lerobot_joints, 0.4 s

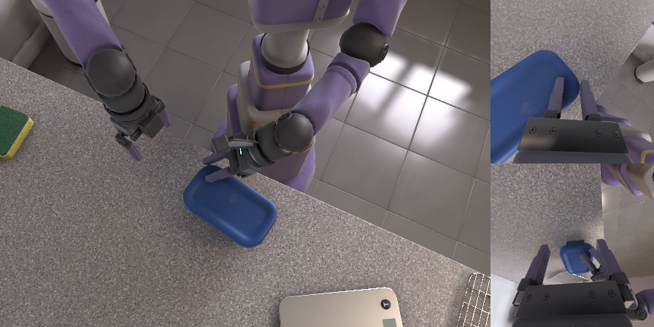R joints 3 95 -15 114 93 -66 -24, 285 -320 142, 12 13 -98, -72 69 0, 68. L joints 37 -14 -46 63 53 -59 131, 334 -221 79, 2 -79 -61, -100 -3 0, 23. Torso joints 489. Camera 612 -234 839, -34 9 -93, 16 99 4
{"right_j1.pos": 3.3, "right_j2.pos": 95.1, "right_j3.pos": -15.3, "right_j4.pos": 114.5, "right_j5.pos": 93.0, "right_j6.pos": -65.8, "right_j7.pos": -23.8, "right_grip.pos": 100, "left_j1.pos": 36.9, "left_j2.pos": -14.5, "left_j3.pos": -46.4, "left_j4.pos": 63.5, "left_j5.pos": 52.8, "left_j6.pos": -58.6, "left_j7.pos": 131.4, "left_grip.pos": 34, "t1.pos": 489.4}

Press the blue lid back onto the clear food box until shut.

{"right_j1.pos": 3.5, "right_j2.pos": 96.5, "right_j3.pos": -16.5, "right_j4.pos": 114.9, "right_j5.pos": 93.8, "right_j6.pos": -64.3, "right_j7.pos": -23.9, "right_grip.pos": 100, "left_j1.pos": 36.9, "left_j2.pos": -14.5, "left_j3.pos": -46.4, "left_j4.pos": 63.4, "left_j5.pos": 52.8, "left_j6.pos": -58.7, "left_j7.pos": 131.4, "left_grip.pos": 34, "t1.pos": 489.4}
